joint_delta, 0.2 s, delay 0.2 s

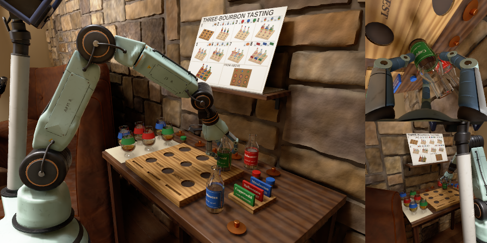R joints 24 11 103 27 33 -42, 520 -181 101, 45 0 -89, 89 0 45, 59, tips 0 -34 146, 34 20 146, -33 19 146. Torso joints 157. Base. Camera -148 -772 486, 60 75 -29, 78 -63 -1

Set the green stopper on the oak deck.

R501496501499504501512t500492501i505503500m496503500
